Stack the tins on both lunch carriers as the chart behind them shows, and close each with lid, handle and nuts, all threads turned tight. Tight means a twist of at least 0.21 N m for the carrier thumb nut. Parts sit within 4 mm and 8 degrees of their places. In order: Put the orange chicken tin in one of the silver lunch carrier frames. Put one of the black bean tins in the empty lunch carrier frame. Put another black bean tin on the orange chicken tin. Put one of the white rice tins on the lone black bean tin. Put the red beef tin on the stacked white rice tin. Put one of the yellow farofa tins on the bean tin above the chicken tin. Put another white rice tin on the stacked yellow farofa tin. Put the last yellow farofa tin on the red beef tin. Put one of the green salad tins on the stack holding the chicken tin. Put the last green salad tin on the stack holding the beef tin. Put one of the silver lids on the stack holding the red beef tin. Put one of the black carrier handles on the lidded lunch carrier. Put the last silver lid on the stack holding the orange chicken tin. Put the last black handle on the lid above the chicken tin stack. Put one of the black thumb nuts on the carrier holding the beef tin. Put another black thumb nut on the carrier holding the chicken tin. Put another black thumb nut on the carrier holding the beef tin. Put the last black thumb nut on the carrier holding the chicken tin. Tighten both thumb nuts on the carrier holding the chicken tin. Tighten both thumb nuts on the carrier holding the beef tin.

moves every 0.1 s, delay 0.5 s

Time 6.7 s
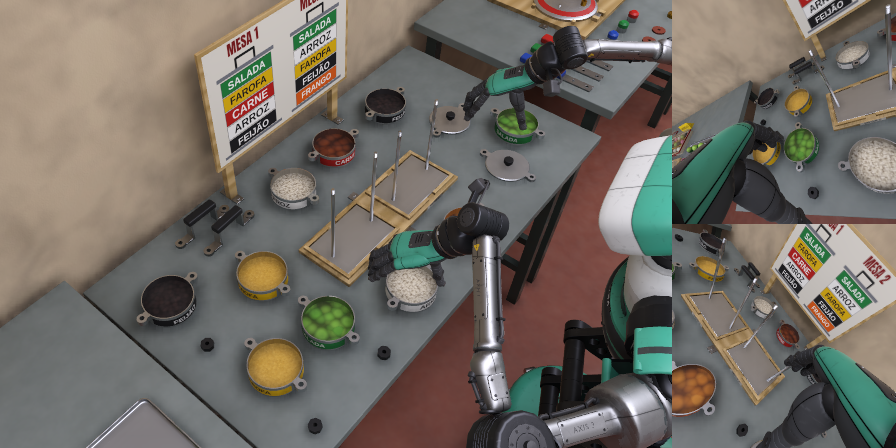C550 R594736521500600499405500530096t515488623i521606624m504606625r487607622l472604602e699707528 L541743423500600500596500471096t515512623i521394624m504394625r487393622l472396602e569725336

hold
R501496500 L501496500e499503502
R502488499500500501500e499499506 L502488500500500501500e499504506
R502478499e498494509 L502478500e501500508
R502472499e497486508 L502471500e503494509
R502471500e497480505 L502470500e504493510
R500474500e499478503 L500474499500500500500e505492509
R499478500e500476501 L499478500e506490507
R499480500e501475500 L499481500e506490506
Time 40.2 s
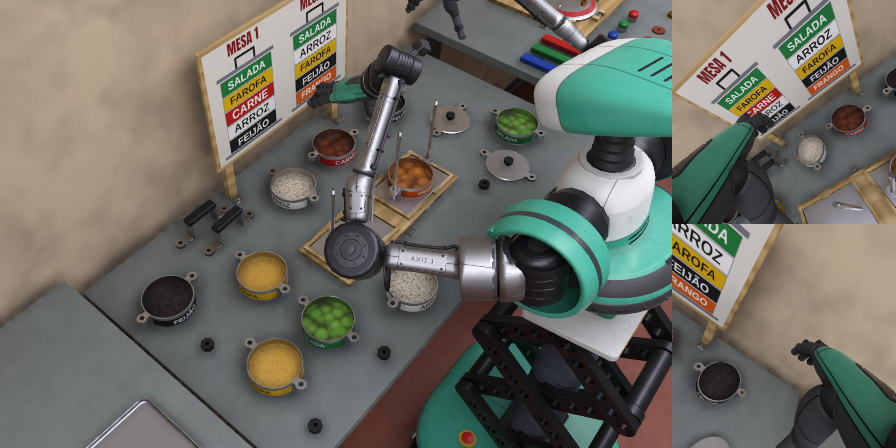C550 R569732604496600505424494565096t515469612i521624612m504624614r487625610l471620589e659727560 L517722504500600500578500437096t515536606i521370607m504370608r487369605l470376585e517721418

hold
hold
hold
R497507499 L493503495t500496505i500505504m500504504r500505504l501504504e498497489
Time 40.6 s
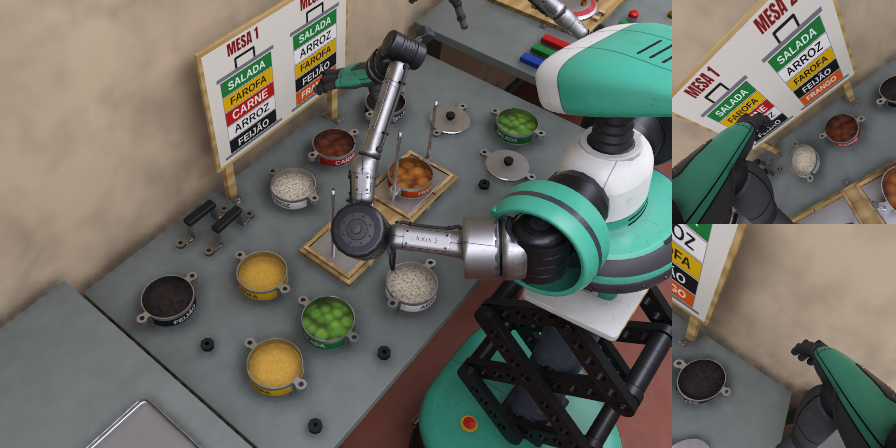C550 R571732613496600505424494565096t515469612i521624612m504624614r487625610l471620589e661727570 L519722512500600500578500437096t515536606i521370607m504370608r487369605l470376585e519721428

R491514496 L483507487500499500500i500505505m500505505e496495477
R482528492 L468512476501497500500t500496504m500505504r500505504e496500464
R475539491500499501500 L458517469501496501500i500499500m500501501e498507458
R472547490 L451521465501496501500t500497501i500502500m500502500e501511454
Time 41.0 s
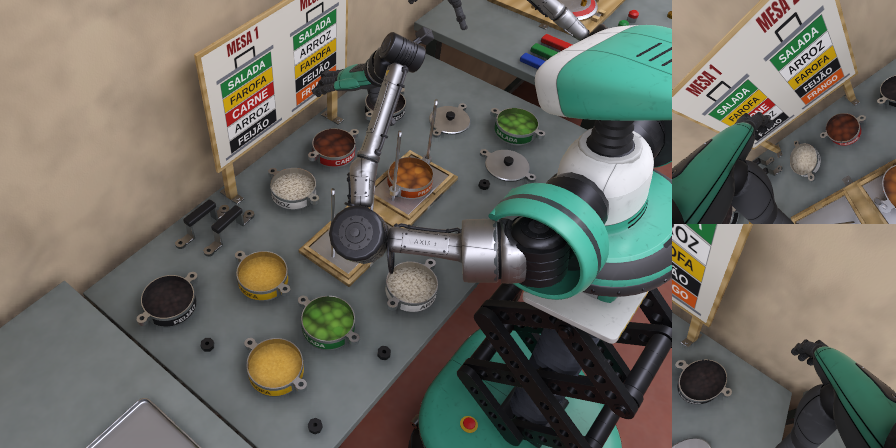C550 R571731612496600505424494565096t515469612i521624612m504624614r487625610l471620589e661727570 L519722511500600500578500437096t515536606i521370607m504370608r487369605l470376585e519721428

R471550490500499501500 L450522465501496501500t501500500i500502501m500501500e503509455
R471550490 L449521464501496501500t500499501i500503502
R470550489500499501500 L449521463501496501500t500494504i500504503m500502501
R470548489501499502500 L449520463501496501500t500489507i500507504m500504502
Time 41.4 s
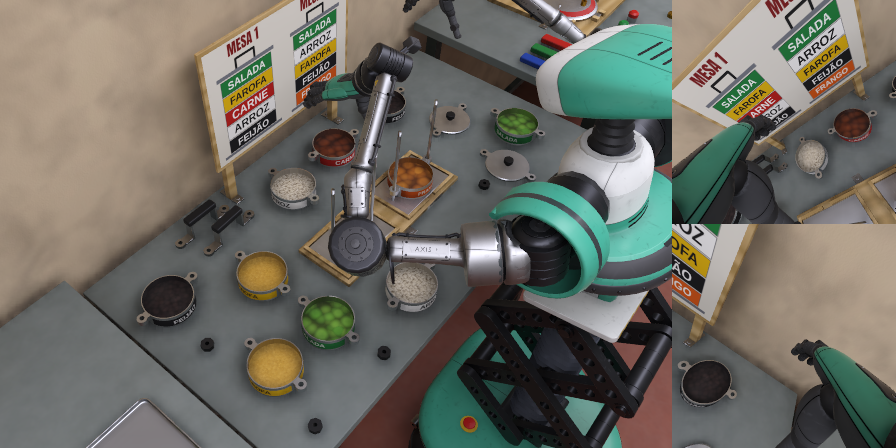C550 R567739610496600505424494565096t515469612i521624612m504624614r487625610l471620589e660729570 L511725505499600501579501439096t515532610i521375611m504375613r487375609l471382591e518720420

R471549489 L450521464501496501500t500502499i500499499m500499500
R475544491 L450522464500495502500i500496498m500498500
R480537493500500501500 L450523464500495502500t500507496
R489527496 L451524465501496502500
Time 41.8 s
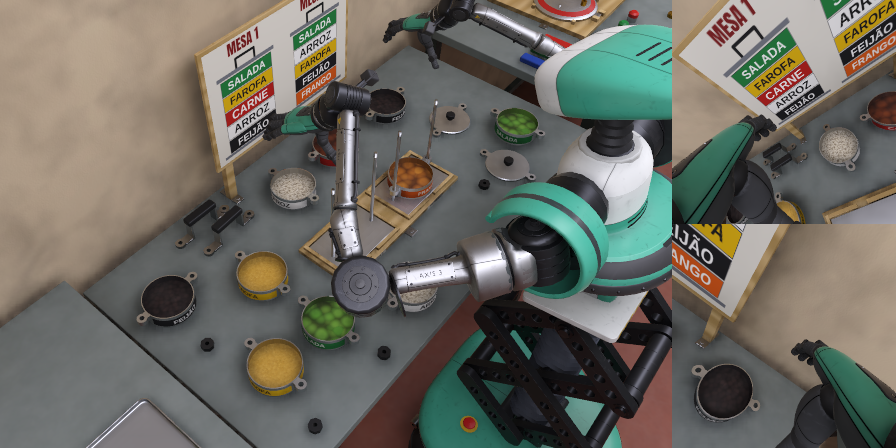C550 R555759606495600505423493564096t515469612i521624612m504624614r487625610l471620589e656737567 L491734491498600501582502443096t515530612i521377612m504376613r487375609l471382591e519724402

R496518498 L452526465501496501500
R500508500 L453529465501495501500
L454532467501495502500
L455535468500496502500
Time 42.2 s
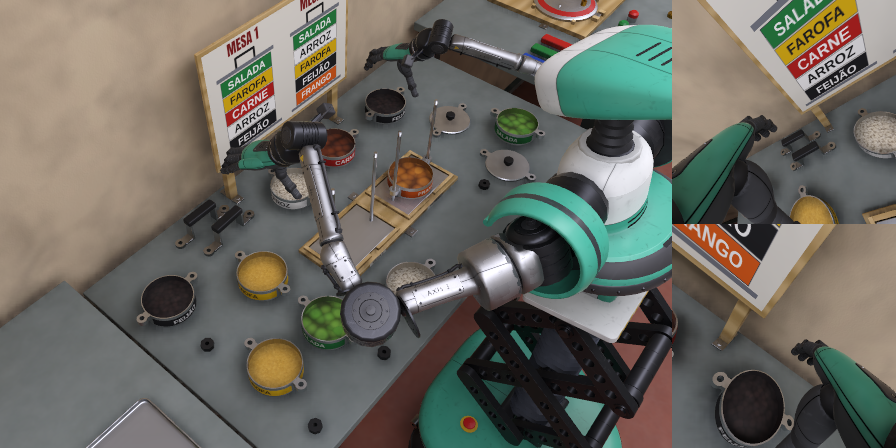C550 R544777602494600506423492563096t515469612i521624612m504624614r487625610l471620589e648743563 L470742476496600502585504448096t515530612i521377612m504376614r487375610l471382591e522725390

L456536469500496502500
L457538470501496502500
L459539471501496502500
L463538473500496502500
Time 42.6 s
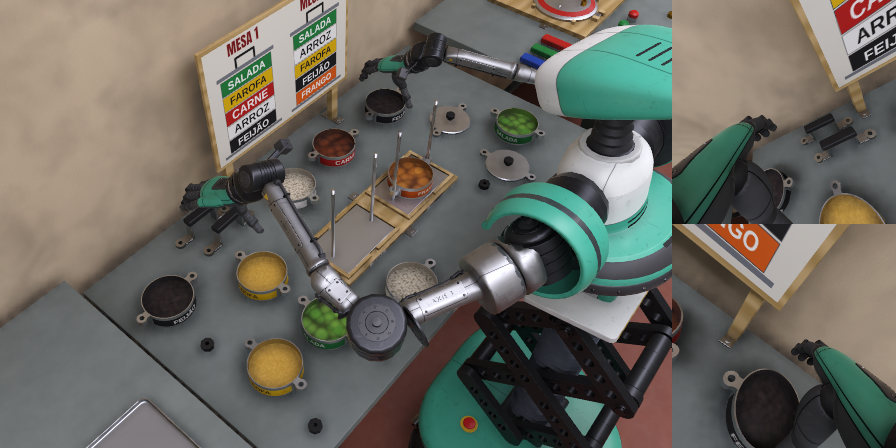C550 R542784601493600506423491563096t515469612i521624612m504624614r487625610l471620589e646746562 L451753462495600503588505453096t515531612i521376612m504376614r487375610l471382591e525726384

L469534479500496501500
L480526488
L491518496500499501500
L498509500
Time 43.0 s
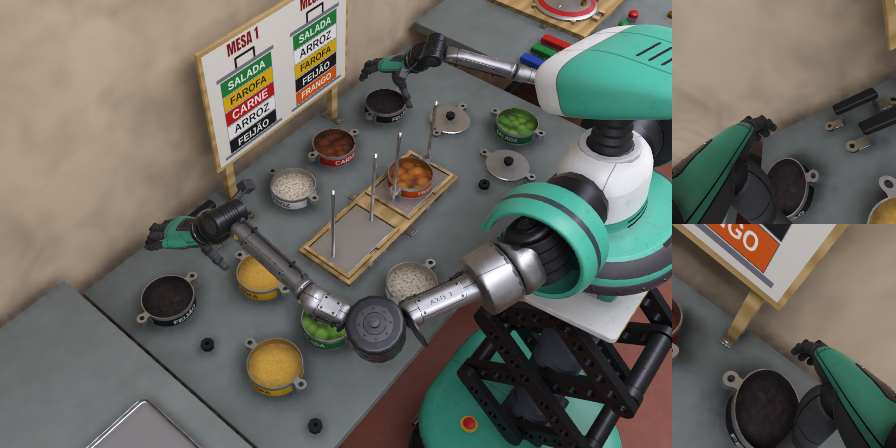C550 R542784601493600506423491563096t515469612i521624612m504624614r487625610l471620589e647746562 L433768449493600503590507458096t515531612i521376612m504376614r487375610l471382591e525729386

hold
hold
hold
hold
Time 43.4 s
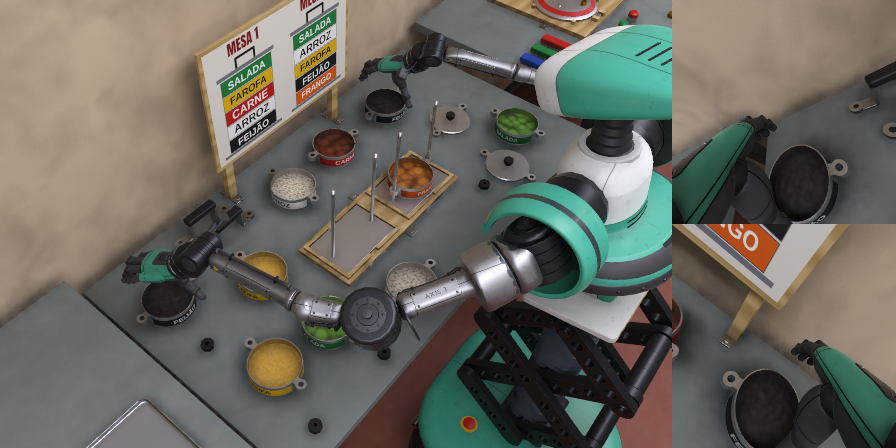C550 R542784601493600506423491563096t515469612i521624612m504624614r487625610l471620589e647746562 L422781442493600503592508461096t515531612i521376612m504376614r487375610l471382591e524733393

hold
R499500500
hold
L500500500
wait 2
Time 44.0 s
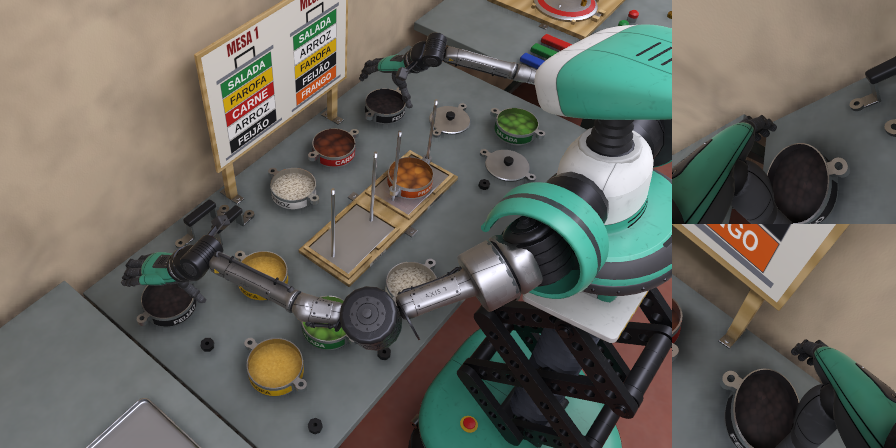C550 R542784601493600506423491563096t515469612i521624612m504624614r487625610l471620589e647746562 L422782442492600503592508462096t515531612i521376612m504376614r487375610l471382591e524734394

hold
R501506497 L501506500
R501514495e503500500 L502513500
R502524495500501500500 L503521500500501500500
R501526497 L502524500
R501524497499501500500 L502522500
R500516499 L501515500
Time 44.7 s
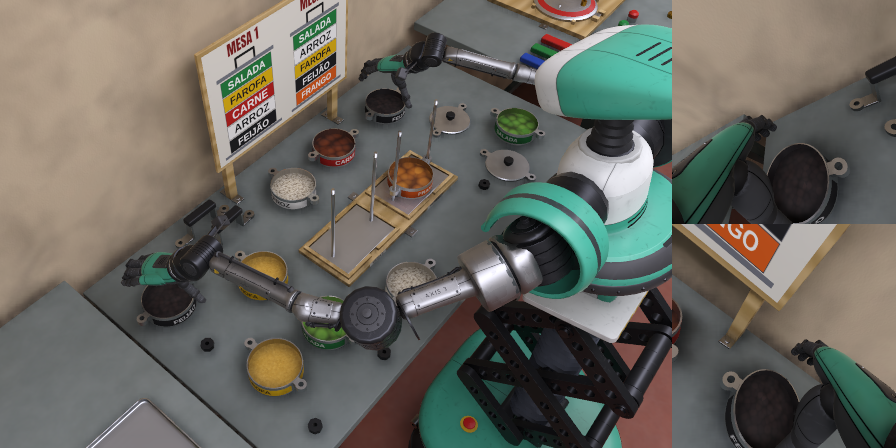C550 R541784601493600506423491563096t515469612i521624612m504624614r487625610l471620589e646746562 L422782442492600503592509462096t515531612i521376612m504376614r487375610l471382591e524734394

hold
R501502499 L500502500
hold
hold
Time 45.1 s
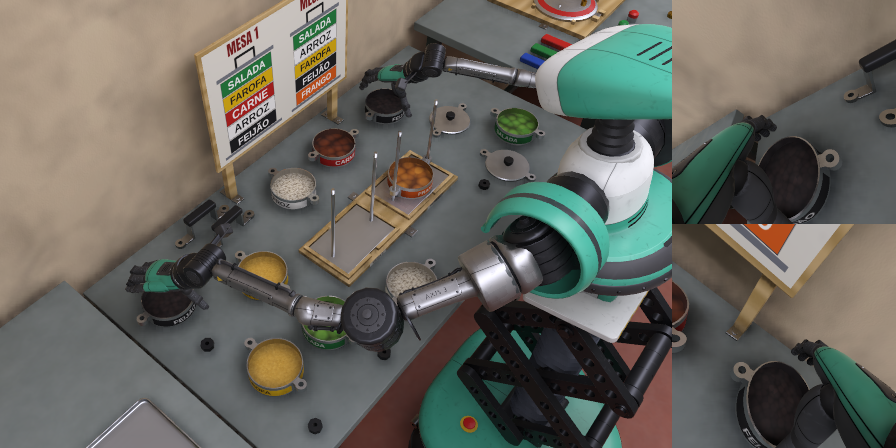C550 R542792600493600506424491564096t515469612i521624612m504624614r487625610l471620589e647747561 L423790442492600503592508461096t515531612i521376612m504376614r487375610l471382591e524736395

hold
hold
L500499499
L500498499
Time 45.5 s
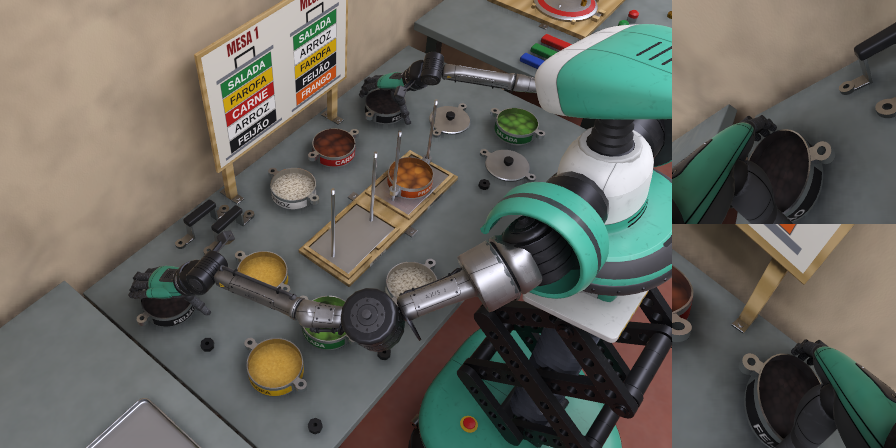C550 R542796599493600505424492564096t515469612i521624612m504624614r487625610l471620589e647749560 L423794442492600503592508461096t515531612i521376612m504376614r487375610l471382591e525738396

hold
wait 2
Rt500503502i500496503m500497503r500497502l501497503 Lt500497501i500503502m500503502r500502502l500504503
Rt500505503i500494504m500494504r500495504l501495505 Lt500495503i500505504m500505504r500505504l500506505
Rt500505503i500494504m500494504r500495504 Li500505504m500505504l500505505
